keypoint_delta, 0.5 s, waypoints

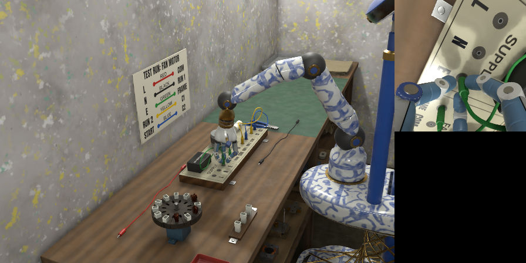R 61 801 1504, -7 100 5, -89 -9 45, 14, tips 0 -14 147, 14 8 147, -13 8 146. Base. Camera 866, -2 41 91, 100 6 0

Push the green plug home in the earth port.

R500502501516502491484499507t500531478i462478464m538479465 B500500500
